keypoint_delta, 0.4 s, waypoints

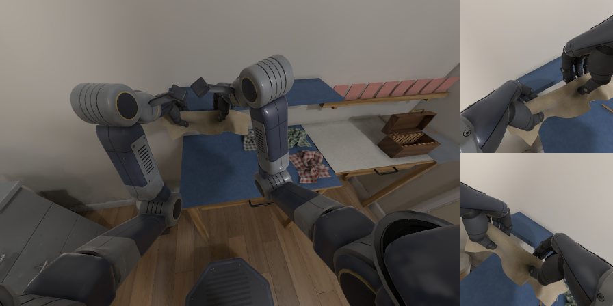R -33 277 401, -24 95 21, -25 -27 93, 12, tips 15 33 124, 21 60 125, 4 60 125, -13 56 122, -28 57 109. L -137 291 388, 25 92 29, 8 28 -96, 10, tips 15 -35 124, 21 -60 125, 4 -59 125, -13 -55 122, -28 -57 110. Base. Head -9 49. Camera 1442, 0 75 66, 100 0 0

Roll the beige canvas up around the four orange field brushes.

R494473540498497515500497506t500502499i500499500m500500500r500500500l500501500 L493474542499498513500499503t500500500i500501499m500500500r500499500l500499500 B500500500 E499500
